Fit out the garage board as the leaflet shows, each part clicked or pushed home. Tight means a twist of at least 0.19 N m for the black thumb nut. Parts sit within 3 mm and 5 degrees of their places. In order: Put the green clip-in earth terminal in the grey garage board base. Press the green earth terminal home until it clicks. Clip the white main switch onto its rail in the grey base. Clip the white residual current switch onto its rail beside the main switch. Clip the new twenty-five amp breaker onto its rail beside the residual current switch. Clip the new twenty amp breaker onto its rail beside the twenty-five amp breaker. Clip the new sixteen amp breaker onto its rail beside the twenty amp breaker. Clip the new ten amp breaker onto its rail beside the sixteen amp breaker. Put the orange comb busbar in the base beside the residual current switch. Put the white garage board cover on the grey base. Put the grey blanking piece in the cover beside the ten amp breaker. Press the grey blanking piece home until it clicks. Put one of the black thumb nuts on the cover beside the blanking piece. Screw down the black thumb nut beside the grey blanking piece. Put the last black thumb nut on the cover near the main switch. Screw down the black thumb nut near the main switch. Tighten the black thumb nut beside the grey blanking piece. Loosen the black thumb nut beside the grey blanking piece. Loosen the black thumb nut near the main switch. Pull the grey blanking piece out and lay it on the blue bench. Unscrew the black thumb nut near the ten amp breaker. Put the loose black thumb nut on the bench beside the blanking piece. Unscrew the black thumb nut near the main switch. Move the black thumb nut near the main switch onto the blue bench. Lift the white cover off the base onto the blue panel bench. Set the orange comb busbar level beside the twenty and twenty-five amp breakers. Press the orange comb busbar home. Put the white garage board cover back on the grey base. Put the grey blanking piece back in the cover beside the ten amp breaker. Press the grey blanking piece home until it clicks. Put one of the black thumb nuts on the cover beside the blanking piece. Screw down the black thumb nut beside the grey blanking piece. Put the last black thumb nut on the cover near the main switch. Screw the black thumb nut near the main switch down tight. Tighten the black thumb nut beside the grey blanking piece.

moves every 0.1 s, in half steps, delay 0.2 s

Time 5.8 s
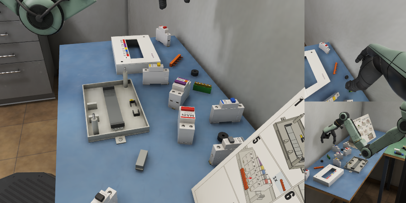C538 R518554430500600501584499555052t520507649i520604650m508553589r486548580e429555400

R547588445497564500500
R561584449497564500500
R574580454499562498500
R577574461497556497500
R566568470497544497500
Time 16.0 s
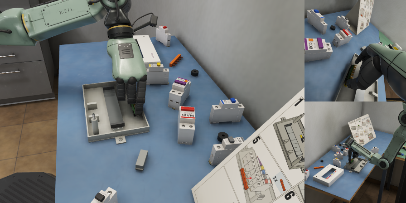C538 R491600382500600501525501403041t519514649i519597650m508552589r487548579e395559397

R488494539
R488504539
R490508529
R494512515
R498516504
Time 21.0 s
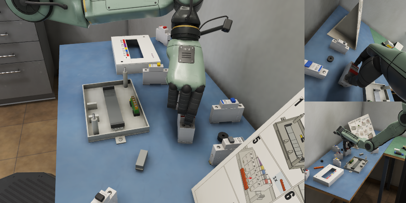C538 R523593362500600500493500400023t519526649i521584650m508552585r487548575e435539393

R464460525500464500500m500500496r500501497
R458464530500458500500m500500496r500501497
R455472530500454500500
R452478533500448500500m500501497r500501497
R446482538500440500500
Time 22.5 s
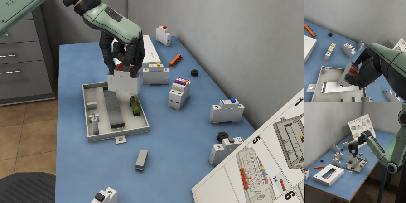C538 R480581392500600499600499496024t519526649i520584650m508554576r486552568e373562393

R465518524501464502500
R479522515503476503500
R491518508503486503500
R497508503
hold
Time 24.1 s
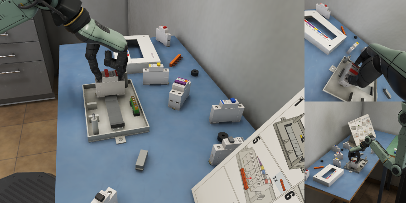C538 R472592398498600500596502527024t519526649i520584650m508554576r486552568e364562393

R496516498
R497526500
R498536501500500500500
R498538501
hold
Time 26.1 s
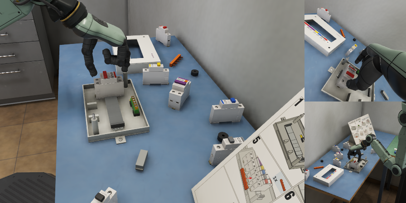C538 R476585398501600501594499535044t519512648i520599650m508552586r487549577e375562392

R594488491500456500500
R589494494502458499500
R586500493500460500500
R583504493500462500500
R577506495500466497500
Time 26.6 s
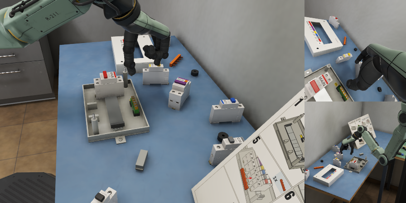C538 R502582396500600500572500570043t519513648i520599650m508552589r487549579e408554385

R569510495500468497500
R557516496499472498500
R544522497499480498500
R524522498499488498500
R509512498
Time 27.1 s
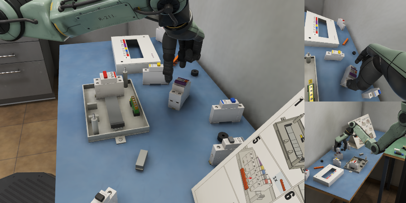C538 R521585395499600500547500588043t519513648i520599650m508552589r487549579e430542381

R500502500
hold
hold
R501514502t500504500i500496500
R501528502503502500500t500506500i500495500
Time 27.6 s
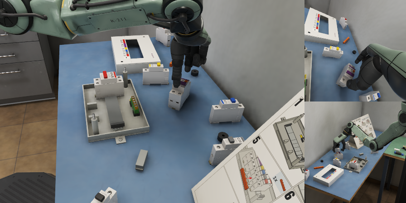C538 R523587394500600500544500590043t519513648i520599650m508552589r487549579e431541381

R498528501i500495500
R498522501t500504500i500495500
R500514500t500504500i500495500
R500506500i500495500
Rt500503500i500495500
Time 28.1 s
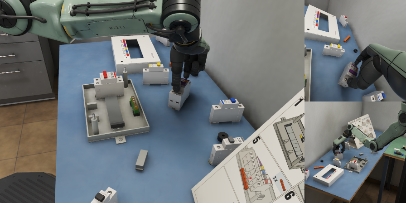C538 R523593395500600501545499589034t519519648i520592650m508552589r487549579e430541381

Rt500503500i500495500
Rt500503500i500495500
Rt500503500i500495500
Rt500504500i499500500
Ri500496499
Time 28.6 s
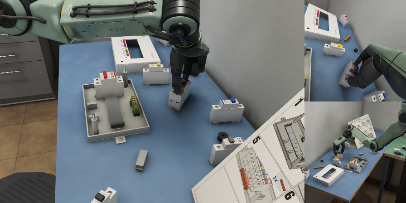C538 R523594395500600501545499589026t519524648i520585650m508552589r487549579e430541381

Rt501510499i501488498m500500497r500500497
Rt502517497i503481496m500500496
R500496500t502518496i503481495m500500496r500500496
R497486500t502520496i503480495m500500496r500500497
R483458499500506500500m500500496r500500497
R469434497500514500500t501520496m500500496r500500497
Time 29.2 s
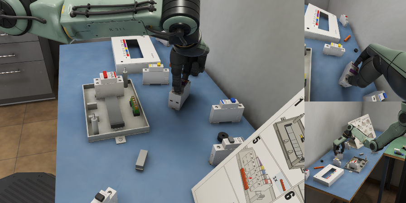C538 R523593395500600501545499589023t519525649i520583650m508552585r487549575e430542381

R456430495500522500500m500500496r500501497
R445440494500526500500
R441450492500528500500m500500497r500501497
R438458492500532503500
R427472491500536503500m500501498r500501497
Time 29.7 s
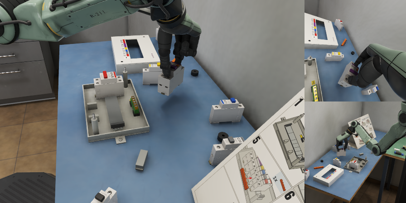C538 R513578393501600500560499580023t519525649i520583650m508552579r487550571e417550382

R417482491500540500500
R407488489501544502500
R400496487500548503500
R400508487500548503500
R420534492500540503500
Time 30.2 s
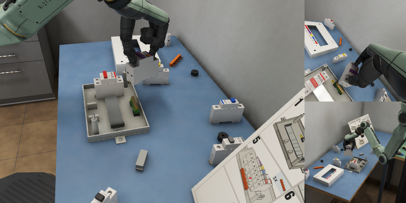C538 R491572390501600501585499552024t519525649i520583650m508553577r487551568e392560387

R445560494498528501500
R472566498498514501500
R492554499
R499530498
hold
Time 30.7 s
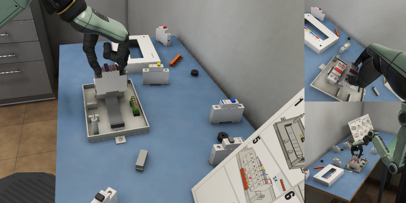C538 R474584388500600500596500527024t519525649i520583650m508553577r487551568e370562393

R500498500
hold
hold
hold
R504510505500502503500
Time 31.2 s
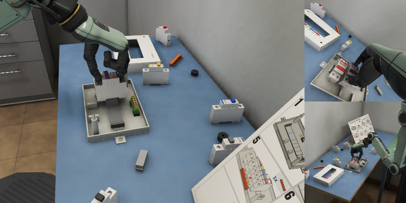C538 R475586388500600500596500527024t519525649i520583650m508553577r487551568e370562393

R506522510500504506500
R503522510
R500518506
R497510500
R493504498
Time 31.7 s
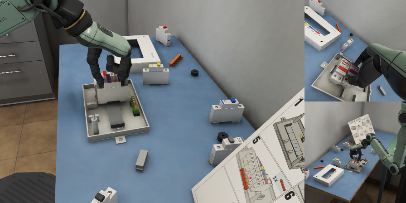C538 R475591390497600500597503526024t519525649i520583650m508553577r487551568e370562393

R492506496500500497500
R493508498
R494516500500500497500
R494526500
R494536500
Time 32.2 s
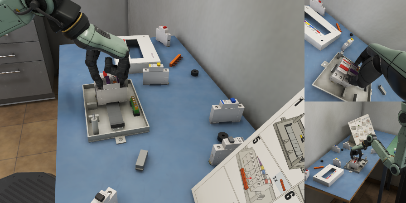C538 R474591390500600500597500526024t519526649i520583650m508553577r487551568e367562393

R496546501
R497548500
hold
hold
R497516500
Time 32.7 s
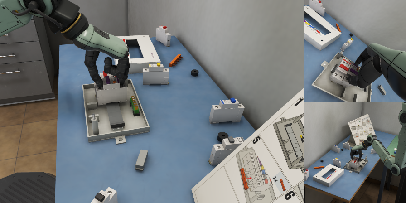C538 R474591390500600500597500525023t519526648i520584650m508553577r487551568e368562393

R496490498502500499500
R497488497
R496494495
R495506497
R499510498
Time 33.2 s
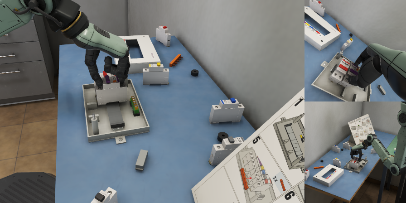C538 R474591389500600500597500526024t519526648i520584650m508553577r487551568e367563393

hold
R503502500
hold
hold
hold
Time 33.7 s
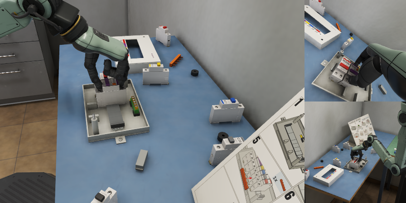C538 R474592389500600501597500525024t519526649i520584650m508553577r487551568e366562394

hold
R500486500
R502472499
R502470496
R505476496501502502500
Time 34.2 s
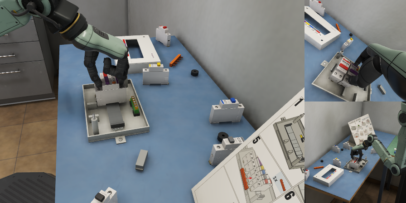C538 R474589389500600500597499526024t519526649i520584650m508553577r487551568e367562393

R503486497
R502494499
hold
hold
R502512506498498504500t503520495i503481495m500501499r500501500
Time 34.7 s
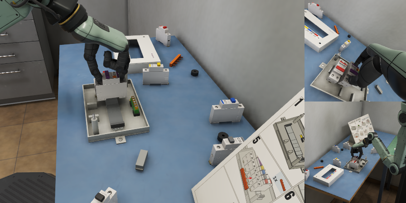C538 R475586388500600501597500525024t519526649i520584650m508553577r487551568e370562393

R505524512497498505500
R505524509
R500518503
R494510500
R492504499
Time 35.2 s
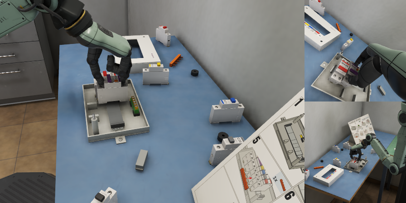C538 R475591390497600499597503526024t520526648i520584650m508554576r486552568e370562393

R490504498500500497500
R492506499502500496500
R494510500502500496500
R497518500
R498526501
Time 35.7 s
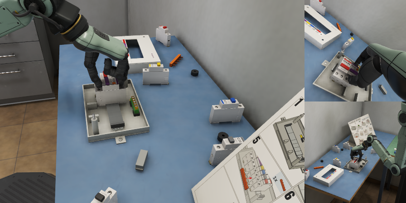C538 R474592389500600500597500526024t520526648i520584650m508554576r486552568e366562394

R498536501t501519496i503480495
R498536501
R497536500
hold
hold
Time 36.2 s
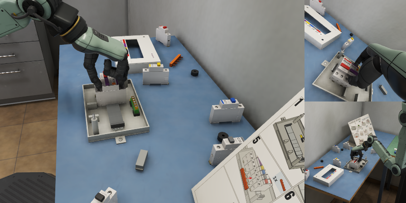C538 R474593389501600501597499525024t520525648i520583650m508554576r486552568e366562394

R497530500t500510499i501490498
R497524500t500499500i500499500
R498518501i500501500
R498512501t500499500
R497506500t500499500i500502500
R497500500t500499500i500502500
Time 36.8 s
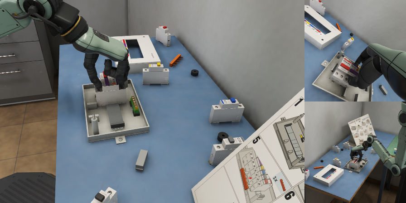C538 R474593389500600501597499526026t520523648i520583649m508554576r486552568e366562394

R500496500t500496500i500505500
R500490500t500497500
R500478500t500499500i500503500m500500501r500499501
R500470500i500503501m500499506r500498506
R500480500t500500501m500498509r500497508
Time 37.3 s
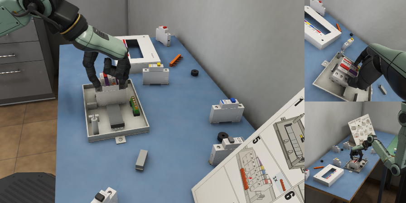C538 R474590389500600500597500526032t520520648i520589649m508554576r487551568e367562393

Rt500500501m500498509r500498508
Rm500500507r500499506
hold
R503498503500498500500t500502500i500498500m500500503r500500502
R512488511500486500500t500505500i500494500
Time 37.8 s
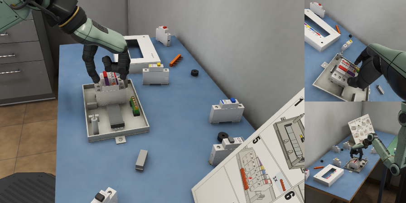C538 R474588389500600500597500526032t520521649i520592650m508553588r487548579e368562393

R525480521500470500500t500505500
R539480530500454500500t500501500i500499500
R548482538500442500500t500505499i500494499m500500499r500500499
R553486544500436500500t500501500i500499500m500501500r500500501
R554490546500434500500t500502500i500497500r500500501
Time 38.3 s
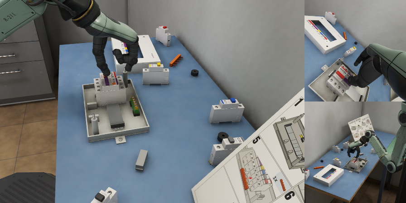C538 R482583396500600500583500556025t520525649i520586650m508552589r487548579e382562390

R554496546501434502500i500502500
R553500547501434502500
R554504546502434499500
R553508544502436499500
R546510540500444500500
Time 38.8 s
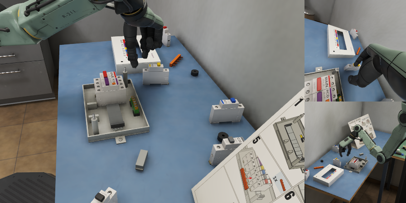C538 R496582409500600500533500594023t520527649i520586650m508553589r487548580e411553388

R537510534500454500500
R525518523502468499500
R516522513502480499500
R507514505
R501504502500498500500
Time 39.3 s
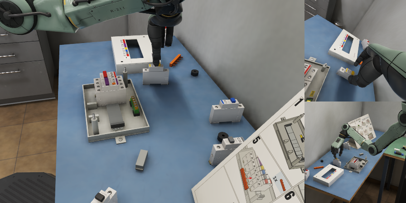C538 R506587417500600500495500600023t520527649i520586650m508553589r487548580e428544390

hold
hold
R500516500499500498500t500501500i500499500
R501530502t500505500i500496500
R500532503
R498524501502500499500i500496500
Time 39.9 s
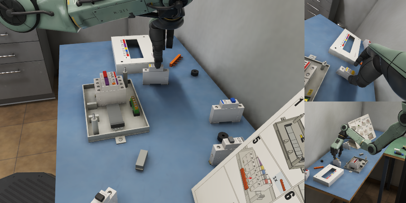C538 R506590417500600500494500600022t520528649i520585650m508553589r487548580e428544390

R497516500t499504500i500496500
R500508500i500496500
Rt500504500i501495500
Rt500504500i500495500
Rt500504500i500495500
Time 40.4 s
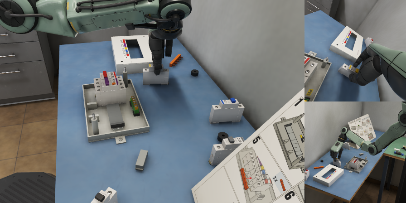C538 R506595417500600500494500600012t519534649i520579650m508553589r487548580e427544390

Rt500504500i500495500
Rt500504500i501495500
Rt500499500i501495500
Rt501504499i501495499r500500499
Rt501511497i501491497m500500496r500500496
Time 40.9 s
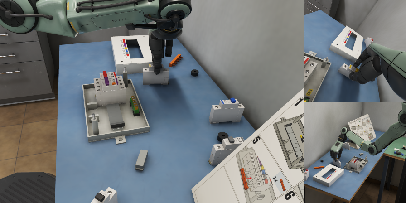C538 R506595417500600500494500600005t519539649i521572651m508553589r487548580e427544390

R500496500t502517495i502487495
R500490500500504500500m500500496r500500496
R500484500500520500500t501516495i502485495m500500496r500500497
R499484498500540500500m500500496r500500497
R499488498500556500500m500500496r500500497
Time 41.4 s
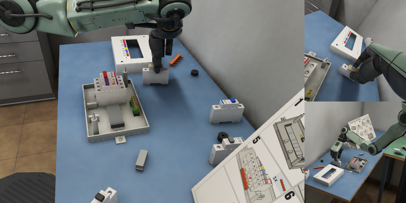C538 R506593417500600500497500600003t520540648i521571650m508553585r487548575e426545390

R500490500500568500500t502515496m500500496r500501497
R498492501500570500500
R498494501500570500500m500500497r500501497
R500498500499572498500m500500497r500501497
R499500498499570498500
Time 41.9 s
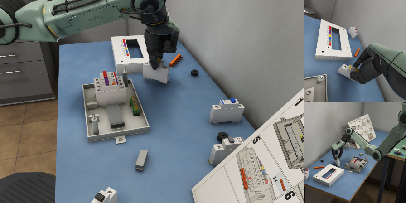C538 R506591417500600500552500585003t519540648i521571650m508553579r487549571e409554392

R499500498499568498500
R500502500499568498500t503515495m500501499r500502499
R500506500502568499500
R500506500500564500500
R500506500499560498500
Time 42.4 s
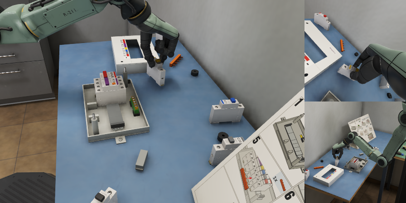C538 R506591417500600500594500534003t519540648i521571650m509554576r487551568e396559395

R500508500499554498500
R500514500498544501500
R500518500498532501500
R500512500500518500500
R500504500
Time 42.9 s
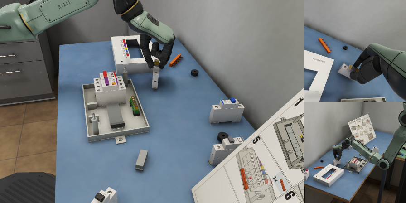C538 R506594417500600500599500485003t519540648i521571650m509554576r487552568e394559399

hold
hold
Rt502510497i502490497
Rt500502499i500498499
Rt500499500i500501500
hold
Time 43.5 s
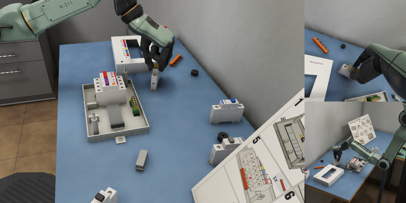C538 R506595417500600500598500480004t519539648i521572650m509554576r487552568e394559399

Ri500501500
R498498501t500499500
R500496500t500496500i499503500
R500492500t500492500i499508500m500498504r500498504
R500476500t501490500i499510500m500499504r500499506
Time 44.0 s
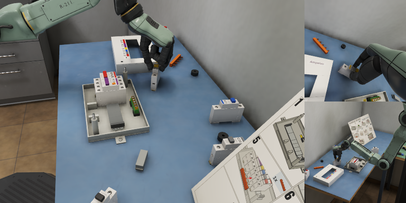C538 R506594417500600500598500480008t519537649i521574650m509554576r487552568e394559399

R500464500500498500500t500490500i499511499m499499509r500499506
R500466500500480500500t500490500i499510499m499500506r500499506
R500474500500460500500t500489500i500511500m500500503r500498505
R500482500500444500500t500489500i500511500m500500503r500498505
R500486500500434500500t500491500i500508500m500500505r500499503
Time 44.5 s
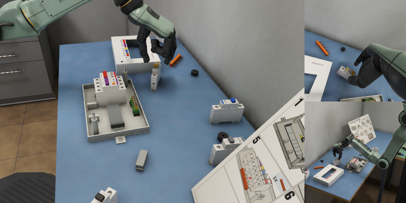C538 R506587417500600500600500495031t519521649i520591650m508553585r487549577e396559398

R500488500500432500500t500495500i500505500
R500490500500432500500
R502494499501430502500
R502496499501430502500
R500498500501430502500
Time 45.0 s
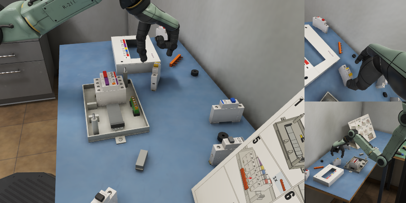C538 R506584417500600499583500556044t519513649i520599650m508553589r487548580e403557394

R500500500501430502500
R500502500500434500500
R500504500500442500500
R500512500501458502500
R500520500501474502500
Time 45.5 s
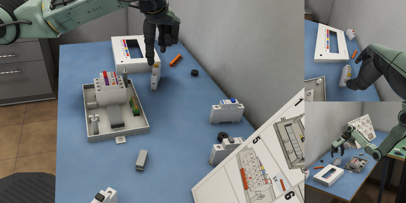C538 R506584417501600500533500594044t519513649i520599650m508553589r487548580e417550390

R499516498498486501500
hold
hold
R498500501
hold
hold
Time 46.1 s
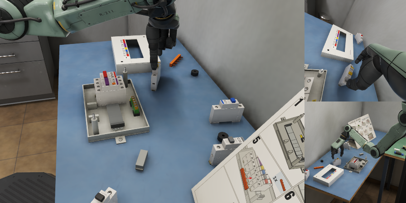C538 R506587417500600500521500598044t519513649i520599650m508553589r487548580e421548390

R501516502500496500500t500504500i500497500
R503528503501492502500t500507500i500495500
R503528503i500495500
R501524502502498499500t500505500i500495500
R498516501t500504500i500495500
R500506500i500495500
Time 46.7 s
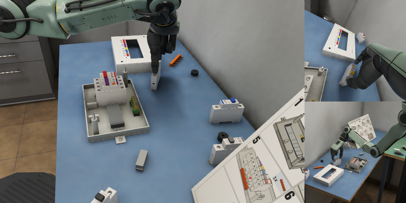C538 R506592417499600500517500599035t519519649i520594650m508553589r487548580e421548390

Rt500503500i500495500
Rt500504500i500495500
Rt500504500i500495500
Rt500504500i500495500
Rt500505500i499500500
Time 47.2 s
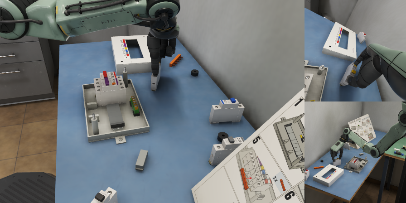C538 R506594417500600501517499599027t519523649i520587650m508553589r487548580e421548390

Rt500501500i500499500
Rt501507499i501492499m500500499r500500499
Rt501513497i502483496m500500496r500500496
R500496500t502519496i503479495
R499486498m500500496r500500496
R495456494500504500500t502520496m500500496r500500497
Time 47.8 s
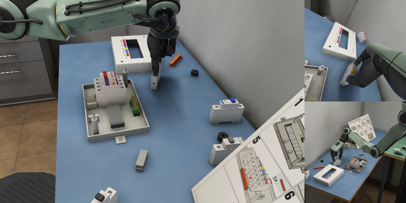C538 R506594417500600501517499599023t519526649i520584650m508553586r487548576e421548390

R490428488500512500500m500500496r500500497
R478410477500522500500m500500496r500501497
R468404465500530500500
R461408454500540500500m500500496r500501497
R455420446500548503500
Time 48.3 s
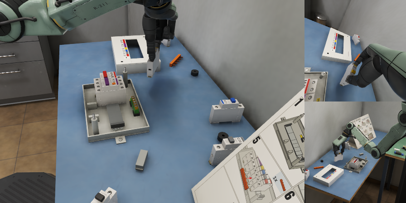C538 R502574412501600501532499595023t519526649i520584650m508553580r487549572e418550388

R450438440500556503500m500501497r500501497
R442464431500564503500
R437484425498568501500
R436496423498570501500r500502499
R441520430498564501500
